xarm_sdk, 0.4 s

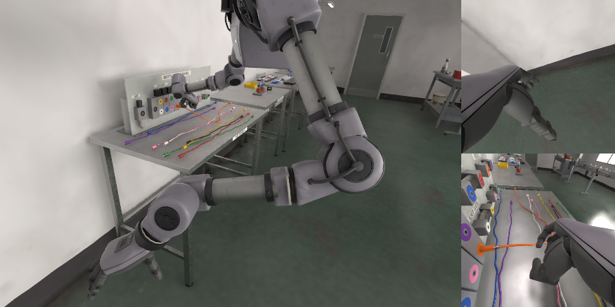R 289 -715 120, 26 -35 -90, -87 -48 -7, 11, tips 16 28 108, 23 65 110, 5 43 74, -11 40 66, -27 37 59. L 311 392 64, 0 0 -100, -100 0 0, 96, tips 15 12 123, 26 -105 124, 5 -106 125, -16 -106 122, -40 -102 103. Base. Camera 143 750 542, -8 -89 -45, -100 6 5
right.set_servo_cartesian([289.0, -715.1, 119.8, -175.6, -25.5, -63.2])
right.set_gripper_position(97)
right.move_thumb(15.7, 28.1, 108.3)
right.move_index(22.5, 65.0, 109.7)
right.move_middle(5.0, 43.0, 74.2)
right.move_ring(-11.3, 39.9, 65.9)
right.move_little(-27.0, 37.3, 59.5)
left.set_servo_cartesian([310.6, 391.6, 63.8, -179.9, 0.0, -90.0])
left.set_gripper_position(850)
left.move_thumb(15.0, 12.0, 123.1)
left.move_index(25.9, -105.4, 124.4)
left.move_middle(5.0, -106.2, 125.3)
left.move_ring(-16.1, -106.3, 121.7)
left.move_little(-39.7, -102.0, 103.2)
base.move(0.0, 0.0, 0.0)

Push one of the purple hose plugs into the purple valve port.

right.set_servo_cartesian([322.0, -677.8, 111.6, -175.8, -25.3, -54.1])
right.set_gripper_position(98)
right.move_thumb(15.6, 28.0, 108.3)
right.move_index(22.5, 65.1, 109.7)
right.move_middle(5.0, 43.0, 74.3)
right.move_ring(-11.6, 39.6, 65.9)
right.move_little(-27.2, 37.3, 59.6)
left.set_servo_cartesian([310.7, 391.6, 63.9, -179.9, 0.0, -90.0])
